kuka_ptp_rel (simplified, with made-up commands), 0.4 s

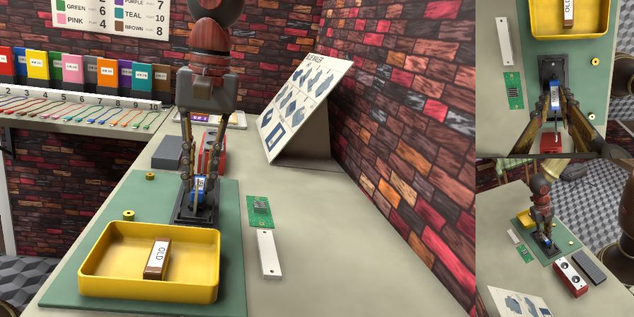R joints -12 38 26 75 0 41 -100, 681 138 55, -1 0 -100, -93 -36 0, 21. Torso joints 251. Camera 884 -328 286, -27 90 -35, 94 33 12

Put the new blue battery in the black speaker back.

PTP_REL {A1 -0.02, A2 1.05, A3 0.38, A4 -0.48, A5 0.01, A6 -0.95, A7 0.01}
GRIP(9.1)
